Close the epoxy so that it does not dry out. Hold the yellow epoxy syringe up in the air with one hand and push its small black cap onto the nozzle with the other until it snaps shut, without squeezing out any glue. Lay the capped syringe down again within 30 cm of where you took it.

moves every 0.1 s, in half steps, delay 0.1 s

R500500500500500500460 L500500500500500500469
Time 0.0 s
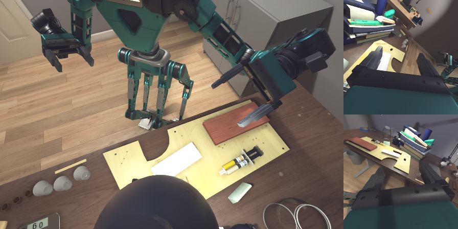C558 R417596355563525426438458433094e373639442 L526580301416532455445459573094e566617376

R508508486503502499500 L504510498499502497500
R521518463507506497500 L509524494499502494500
R533530440509510496500 L514540490497504489500
R541536427510514495500 L516550486495508485500
R543540420511516493500 L518558486495508485500
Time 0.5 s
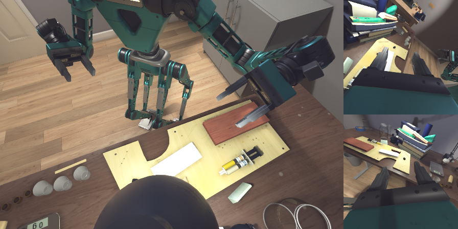C558 R423602343559528424433464435060e380641433 L528588299417537458445465576063e566617376

R544542419514516492500e563510448 L521562485496508483500
R545542417513514494500e565506449 L521564485494508482500
R546542418513514494500 L521562485494508482500
R545542420513516494500 L521562485496508483500
R544542419513516494500 L522562483496508481500
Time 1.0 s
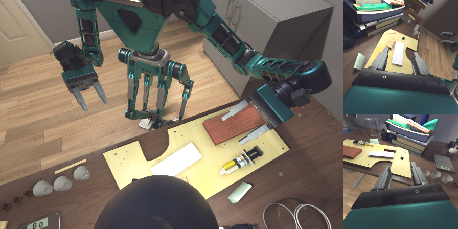C558 R436614321550534420422477442054e397642420 L534605295421548462447477582063e566618378

R544542419513516494500 L521564485496506481500
R544542419514516492500e542480451 L521562485494506482500
R545540420514514492500e526474448 L522562483496508483500
R544542419513514494500e511468441 L522562483496508483500
R544542419513516494500e500462436 L521560485494508482500
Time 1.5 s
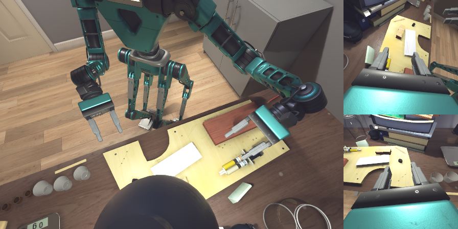C558 R449626296540543419413490451054e406636405 L541625290428560466451491587063e567617377

R545542420511516493500e492450429 L519558484494508482500
R543540420511516493500e490438425 L518550486497506486500
R537538426511514493500e501434430 L515540491497504489500
R529532443510512495500e513442445 L513532491496504491500
R523522460508508495500e515454460 L509524494498502492500
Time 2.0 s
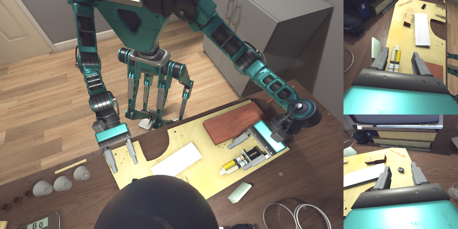C558 R459635279533549419408498461054e406620387 L545636287433566467455499589063e567616375

R513512475505504496500e510472476 L505514496
Re504488490 L501506498
hold
hold
hold
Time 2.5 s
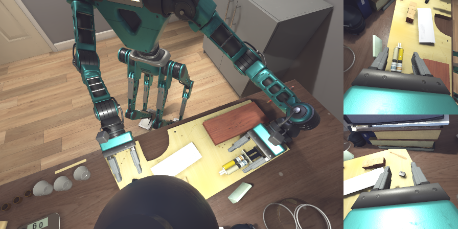C558 R461637275532550419407500463054e408617384 L545638287434568467455500589063e567616375

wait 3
Re483488489
Re467474482
R498500499e464466478
Re469464478
Re473462479
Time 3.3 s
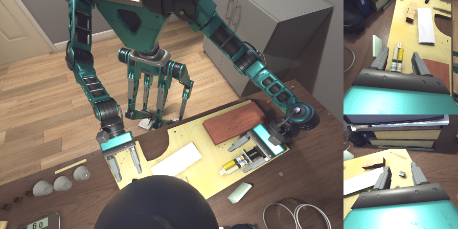C558 R461637275532550419407500463054e400610380 L545638287434568467455500589063e567616375

Re475460480
Re479458480
Re484456481
Re488454481
R502508497e503466483 L499506497
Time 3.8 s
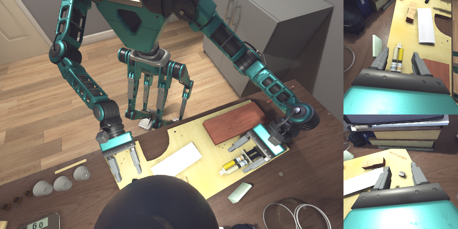C558 R461637275532550419407500463054e395599375 L545638287434568467455500589063e567616375

R507524488500502500500e524486491 L497524493
R513538482e544506497 L494540491
R512540484500502500500 L495542492
R509534489 L496534495
R505528496 L498528499
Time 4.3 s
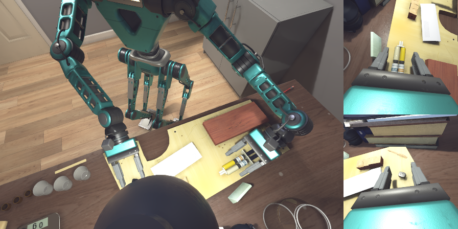C558 R463645272531550419406500465054e405599374 L544645285434568467455500589063e564618374

R503522499 L500522500
hold
R500502500
hold
R500500500500500500460 L500500500500500500460
R500500500500500500460 L500500500500500500460
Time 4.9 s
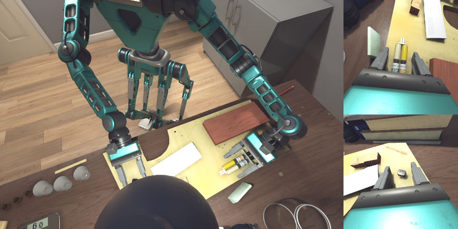C558 R463648271531550419406500465054e407600375 L544649285434568467455500589063e564619374

R500500500500500500460 L500500500500500500460
R500500500502500501460
R500500500502500501462 L500500500500500500460
L500500500500500500460
L500500500500500500490
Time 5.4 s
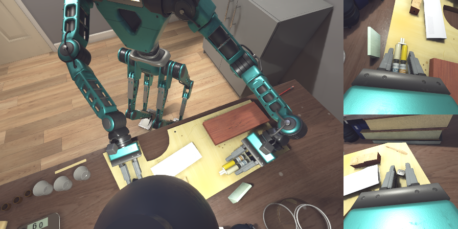C558 R463649271531550419406500465026e407600374 L544649285434568467455500589036e564619374

L500500500500500500490
L500500500500500500490
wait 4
R500470500501502498500 L500482500
R499440502503502495500 L496462502498500499500
R497436508510506487500 L482448506494500501500
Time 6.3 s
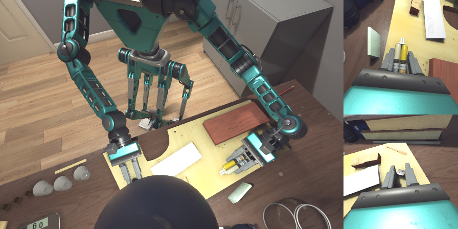C558 R463644271530550419406501465026e403597373 L544646285434568467455500589035e565618375

R499450513515512479500 L467444508491500504500e498512515
R500462514519514474500 L450454509485500505500
R500470514521514473500 L436466512481500504500
R499472513521514473500 L431472516478502505500
R502472515521514473500 L431474516480502506500
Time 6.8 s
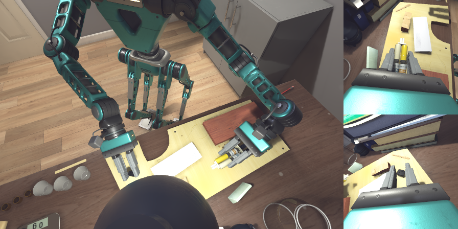C558 R463631275534557425406529480026e397594373 L529634288432560457455512588035e562624381

R500474514521514473500e487488499 L430474513480502506500
R500474514521514473500 L429472515480502506500
R500474514521514473500 L431472516481500504500e468530520
R500474514521514473500 L431474516479500503500
R500472514521514473500 L429474515478502505500
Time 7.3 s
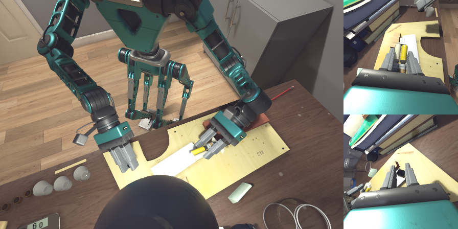C558 R463625279539562432415552499026e394592373 L512627292430549448455525585035e554632388

R500472514520514475500 L431474516480502506500
R502472515520514475500 L432472514480502506500
R502472515520514472500 L434474515481502504500
R501472513520514472500 L442476513483500504500
R501474513521514473500 L452480513485500505500
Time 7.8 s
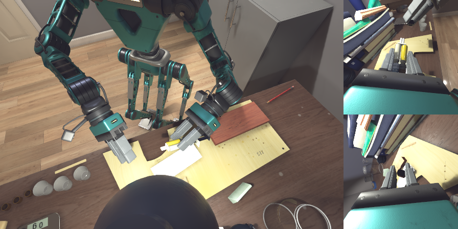C558 R464617283546564438432570521026e391592373 L493620296427535441454539580035e547637392

R502474515520514475500 L464486508489502503500
R503476514519512477500 L475492506492502502500
R512484515514510481500
R522494514510508487500 L497498501
R529504514
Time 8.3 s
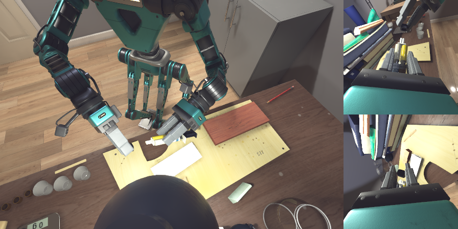C558 R465611287553563443452578541026e391593374 L486617298426528439454544577035e544639393

R528508512501500498500 L500500500
R516508508
hold
hold
hold
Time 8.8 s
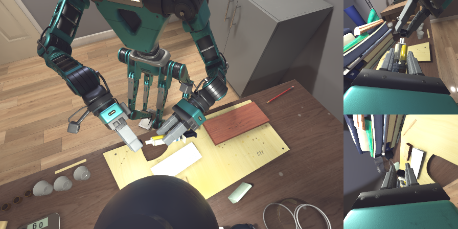C558 R470612289553563443453578542026e392594374 L486617298426528439454544577035e544639393

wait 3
R506500501
R511502502
R512504503
R510504504
R508502503
R508502503
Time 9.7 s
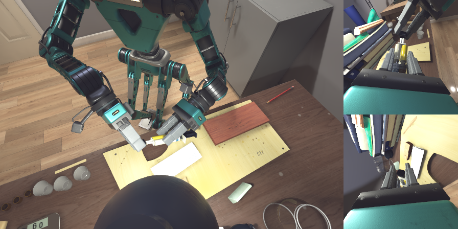C558 R472613290553563443453578542026e394594373 L486617298426528439454544577035e544639393

R508504503500502500500
R507504504
hold
hold
hold
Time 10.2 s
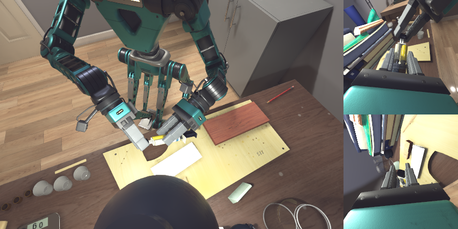C558 R474614291553563443453578542026e395595373 L486617298426528439454544577035e544639393

R508502503
R516506505
R521508508
R522508509
R526508511
R530508512
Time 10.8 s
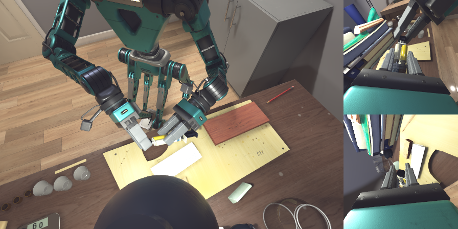C558 R476615291552563442454578543026e396595373 L487618298426529439454544577035e544639393

R531508515
R531508515
R531508515 L485492498498502503500
hold
hold
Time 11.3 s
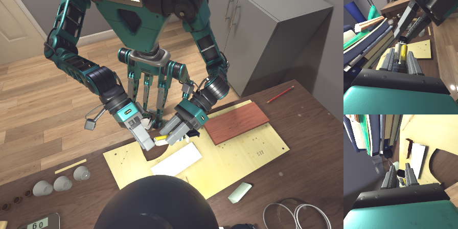C558 R478616291551563441454577543026e397596373 L489618298428531438453544577035e545638394

hold
R515500510
R504496505
R496494502
R491492499
R492492497
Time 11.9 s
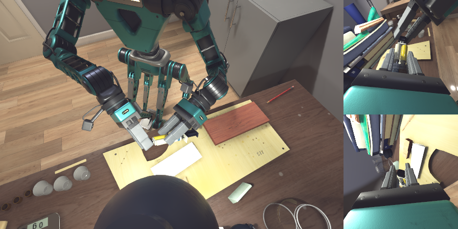C558 R476615291552563443453577543026e396595373 L487617298426529439454544577035e544639393

R492494497
R495496497
hold
hold
hold
R497498498498500499516
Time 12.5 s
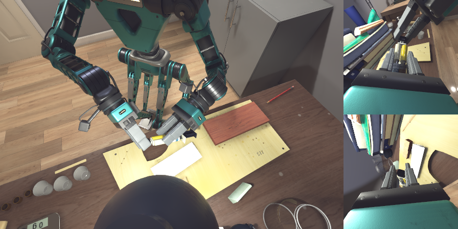C558 R475614291553563443453577542026e395595373 L486617298426528439454544577035e544639392

hold
hold
hold
hold
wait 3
R479486503
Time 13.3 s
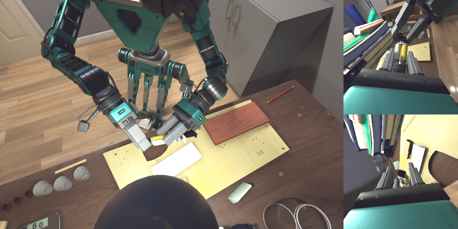C558 R475614291553563443453578542042e395595373 L486617298426528439454544577035e544639393

R456472510500500500540 L504502500
R438464527500500500540 L525510494508500498500e508496495
R434462546500500500540 L552520488517500496500
R430460555500500500540 L574528483522498495500
R435464556503500499540 L588534480526498493500
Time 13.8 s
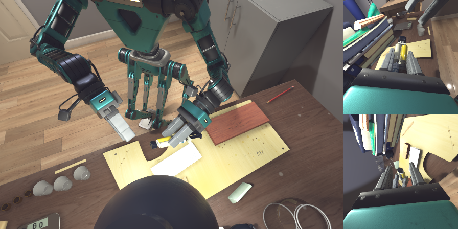C558 R461605298553562442453578542055e378594378 L494620296427535442454538580035e549636391

R451472545503500499534 L594536478528498494500
R467482531 L594536478528498494500
R483492515 L594536478529498492500e535468470
R495498504 L594536478529500492500
L595536479528498494500
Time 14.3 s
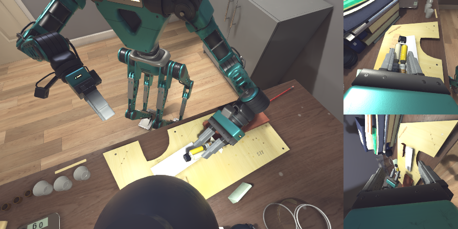C558 R451600307553563443454578543093e370594382 L520630290430554452455519587035e559627384

L593536480528498494500
L584538482526498493500
L573542484521498492500
L549550490513500494500
L521550497506500499500
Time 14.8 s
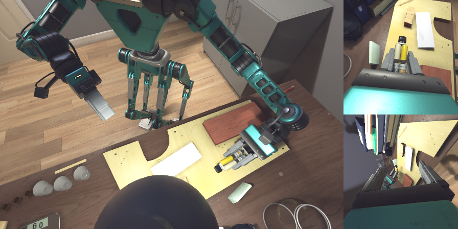C558 R451600307553563443454578543093e370594382 L543641285434567466455501589035e566617375

L504542500
L500528500
L498514499
hold
L500500500
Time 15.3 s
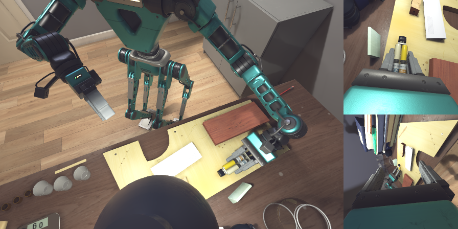C558 R451600307553563443454578543093e370594382 L544649285434567467455500589035e564618375

hold
L500500500500500500522
hold
hold
hold
hold
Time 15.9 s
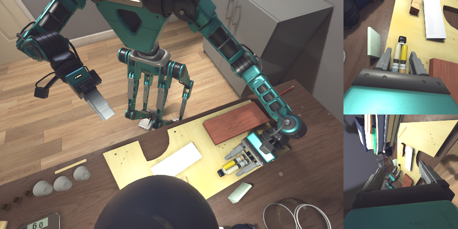C558 R451600307553563443454578543093e370594382 L544649285434567467455500589057e564618375

hold
L500496500
L500472500e501496498
L500446504500500500537e507490500
L493430522e515490514
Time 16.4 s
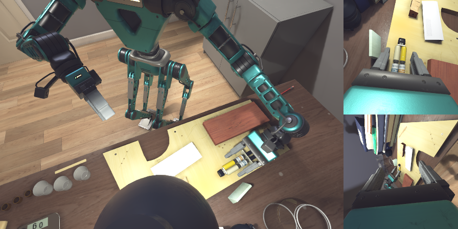C558 R451600307553563443454578543093e370594382 L544643285434567466455500589057e565617375

L486426541e517496529
L481430549e511500535
L480440551e506504532
L483458542
L489472529
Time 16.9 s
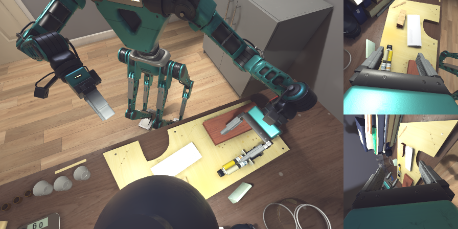C558 R451600307553563443454578543093e370594382 L540626297435568466455500589094e568618383

L496486514
L500496504
hold
hold
hold
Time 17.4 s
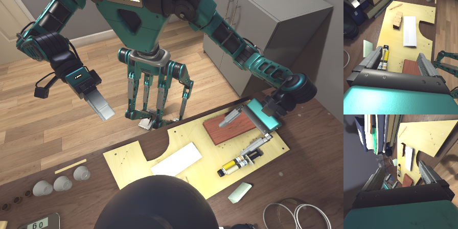C558 R451600307553563443454578543093e370594382 L539624299434567467455500589094e568618384

hold
hold
hold
hold
hold
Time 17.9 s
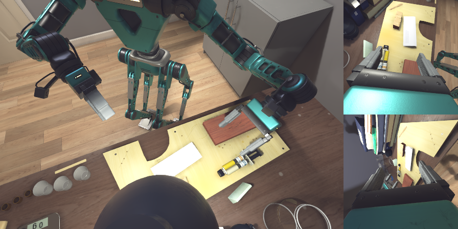C558 R451600307553563443454578543093e370594382 L539624299434567467455500589094e568618384

done
